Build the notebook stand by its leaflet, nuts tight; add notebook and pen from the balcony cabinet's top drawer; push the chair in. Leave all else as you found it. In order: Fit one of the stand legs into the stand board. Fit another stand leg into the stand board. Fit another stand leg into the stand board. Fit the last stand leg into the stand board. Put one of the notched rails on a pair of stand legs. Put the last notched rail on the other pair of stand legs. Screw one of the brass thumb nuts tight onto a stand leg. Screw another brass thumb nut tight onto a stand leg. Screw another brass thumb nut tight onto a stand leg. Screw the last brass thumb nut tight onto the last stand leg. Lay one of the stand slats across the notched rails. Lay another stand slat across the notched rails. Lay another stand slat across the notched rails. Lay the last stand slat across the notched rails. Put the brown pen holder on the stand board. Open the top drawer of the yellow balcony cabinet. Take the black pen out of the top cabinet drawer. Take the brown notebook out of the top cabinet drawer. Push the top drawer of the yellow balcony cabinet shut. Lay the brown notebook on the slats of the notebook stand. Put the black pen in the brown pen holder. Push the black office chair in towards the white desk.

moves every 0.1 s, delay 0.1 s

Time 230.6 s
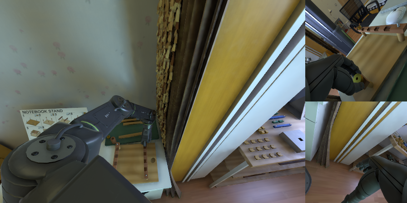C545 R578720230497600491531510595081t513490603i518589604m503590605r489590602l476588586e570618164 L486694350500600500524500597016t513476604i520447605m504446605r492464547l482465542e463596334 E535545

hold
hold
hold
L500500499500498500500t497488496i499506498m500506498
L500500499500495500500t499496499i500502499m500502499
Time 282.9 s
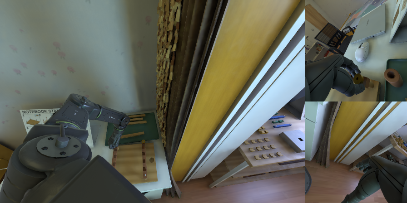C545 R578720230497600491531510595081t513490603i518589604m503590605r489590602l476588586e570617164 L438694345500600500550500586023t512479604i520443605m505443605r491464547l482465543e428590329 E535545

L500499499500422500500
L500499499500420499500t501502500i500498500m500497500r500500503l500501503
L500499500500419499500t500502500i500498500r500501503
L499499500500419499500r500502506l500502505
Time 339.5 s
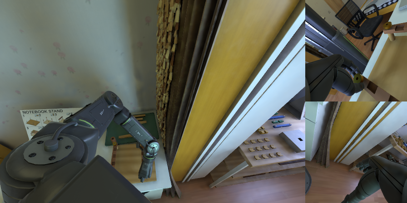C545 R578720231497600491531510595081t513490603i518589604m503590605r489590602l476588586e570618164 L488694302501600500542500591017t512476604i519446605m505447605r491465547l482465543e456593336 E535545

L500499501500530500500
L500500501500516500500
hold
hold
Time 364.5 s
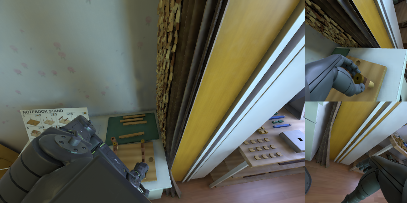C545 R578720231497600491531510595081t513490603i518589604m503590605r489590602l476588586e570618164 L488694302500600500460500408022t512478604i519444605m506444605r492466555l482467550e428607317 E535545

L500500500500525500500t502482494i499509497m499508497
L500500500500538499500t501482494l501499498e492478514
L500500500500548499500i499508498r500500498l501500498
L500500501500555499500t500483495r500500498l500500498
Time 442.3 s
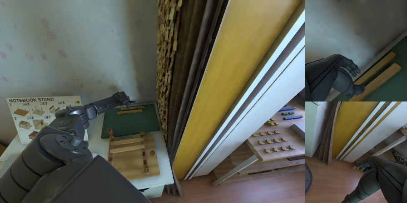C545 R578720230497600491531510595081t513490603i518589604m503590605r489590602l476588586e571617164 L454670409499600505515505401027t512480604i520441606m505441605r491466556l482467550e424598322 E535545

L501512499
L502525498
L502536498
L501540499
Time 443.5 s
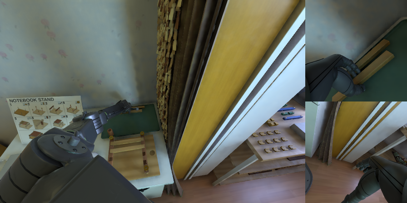C545 R578720231497600491531510595081t513490603i518589604m503590605r489590602l476588586e570617165 L454686409499600505515505401026t512480604i520441606m505443604r491466556l482467550e436606323 E535545

Lt500498500i500504499m500500501
Lt500495500i500507500m500503501
Li500506500
L500501500t500495500i500505500m500504501
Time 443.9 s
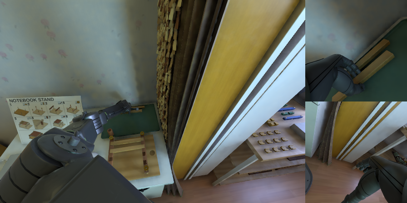C545 R578720231497600491531510595081t513490603i518589604m503590605r489590602l476588586e571617164 L454686409499600505515506401020t512478604i520445606m505445605r491466556l482467550e436606323 E535545

Lt500501500i500506499m500504500
L500501499i500501500m500505500
Lt501495499i500502499m500501499
Lt502486497i499504499m500501499r500500498l500500499
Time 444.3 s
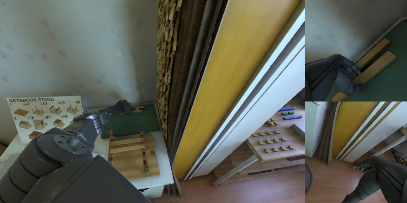C545 R578720231497600491531510595081t513490603i518589604m503590605r489590602l476588586e571617164 L454686410499600505515506401018t512479605i520448606m505449605r491466556l482467550e436606323 E535545

Lt502480494i499508497m500503498l500500498
Lm500506498r500500497
Li498510497l501500498
Lm499507497r500500498l501500498
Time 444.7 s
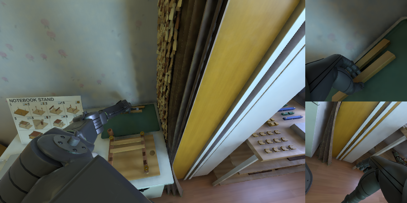C545 R578720231497600491531510595081t513490603i518589604m503590605r489590602l476588586e571617164 L454686410499600505515506401015t512475604i520448605m506447605r492466553l482467548e436606323 E535545

Lr500500498
Lt502484495r500500498l500500498
hold
Lr500500498l500500498
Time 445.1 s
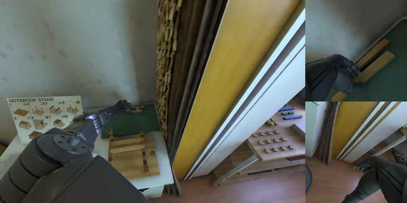C545 R578720231497600491531510595081t513490603i518589604m503590605r489590602l476588586e570617164 L454686410499600506515506401015t512475604i519448606m505448605r492466551l482467546e436606323 E535545

hold
L499499499
L499488499r500499498l500499499
L499475499
L500461499
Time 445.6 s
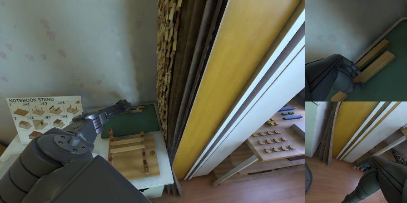C545 R578720230497600491531510595081t513490603i518589604m503590605r489590602l476588586e570617164 L454685409499600505515505401015t512475604i519448606m505448605r492466549l482467544e436606322 E535545

L500454498
L500450498
L500450496500502500500e471473502
L502454487500511501500e464467498
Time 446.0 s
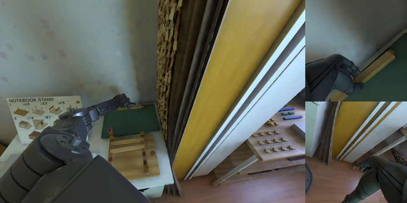C545 R578720230497600491531510595081t513490603i518589604m503590605r489590602l476588586e571617164 L454671409499600505515505401015t512475604i519448606m505448605r492465548l482466544e427600322 E535545

L503462474499522501500
L505475461498532501500
L506485453498539501500
L506494448497543501500
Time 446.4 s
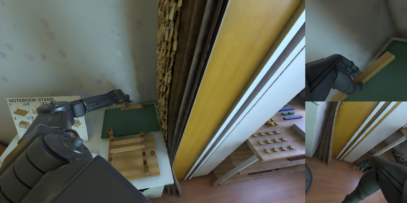C545 R578720230497600491531510595081t513490603i518589604m503590605r489590602l476588586e571617164 L455660402499600505493505400015t512475604i519448606m505448605r492465548l482466544e415590320 E535545

L506498448498543500500t501484495m500506498r500499499l500499499
L505499454498538500500
L504499462498531500500
L504499468498526500500
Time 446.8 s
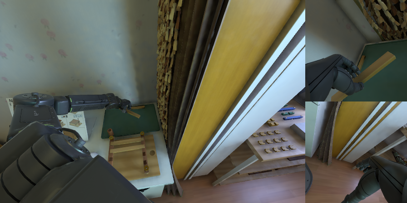C545 R578720230497600491531510595081t513490603i518589604m503590605r489590602l476588586e571617164 L457660387500600504451503413015t512475604i519448606m505447605r492465547l482465543e406577318 E535545

L504499471498524500500
L503499473499523500500
L503498473499523500500
L503499473499522500500
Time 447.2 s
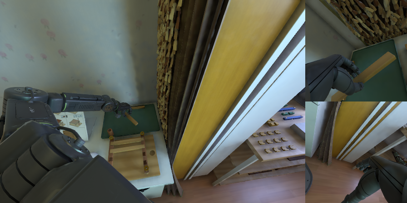C545 R578720230497600491531510595081t513490603i518589604m503590605r489590602l476588586e571617164 L458660379500600502430502428015t511475604i519448606m505447605r492465547l482465543e403571317 E535545

L504499473499522500500
L504499473499522500500
L504499474499522500500
L504499474499523500500
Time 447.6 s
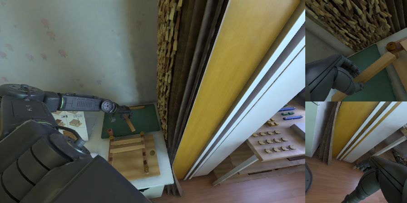C545 R578720230497600491531510595081t513490603i518589604m503590605r489590602l476588586e571617164 L459660370500600501415501447015t511475604i519448606m505447605r492465547l482465543e402568316 E535545

L505499472499524500500
L505499466499529500500
L506499459499535500500
L506499453499541500500
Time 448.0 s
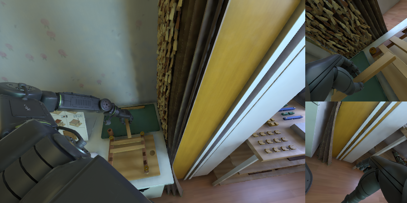C545 R578720230497600491531510595081t513490603i518589604m503590605r489590602l476588586e571617164 L461660361500600501404500471015t511475604i519448606m505447605r492465547l482465543e401567316 E535545

L507499449499544499500
L507499448499545499500
L507499448498545499500
L506499448498545499500
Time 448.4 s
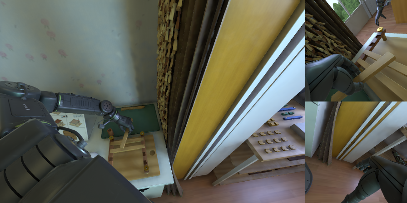C545 R578720231497600491531510595081t513490603i518589604m503590605r489590602l476588586e571617164 L463660346500600500401500517015t511475604i519448606m505447605r492465547l482465543e401566316 E535545

L506499448498545499500
L506500448498545499500
L506500449499545499500
L506500449499544499500
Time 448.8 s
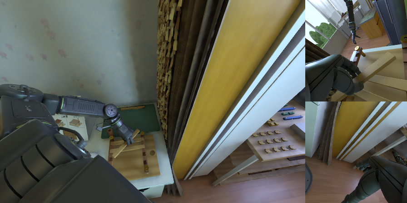C545 R578720231497600491531510595081t513490603i518589604m503590605r489590602l476588586e571617164 L465660330501600498421502561015t511475604i519448606m505447605r492465547l482465543e401568316 E535545

L506499449499544499500
L506500449499544500500
L506501451499543500500
L505508461499534500500e512527503
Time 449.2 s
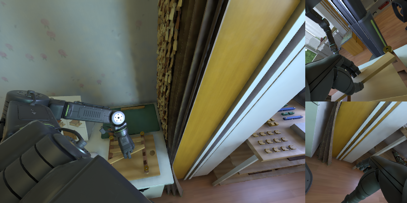C545 R578720231497600491531510595081t513490603i518589604m503590605r489590602l476588586e571617164 L467659314502600496457504590015t511475604i519448606m505447605r492465547l482465543e403574316 E535545

L504514473499524500500
L502513486500513500500
hold
L500503497
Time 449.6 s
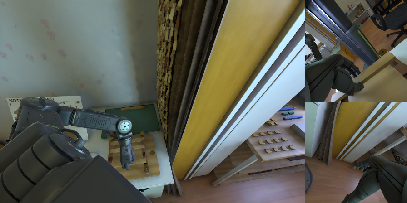C545 R578720231497600491531510595081t513490603i518589604m503590605r489590602l476588586e571617164 L468663306501600495482505598015t511475604i519448606m505447605r492465547l482465543e406581317 E535545

Lt503484495i499511496r499499500
hold
hold
L500501500500499498500
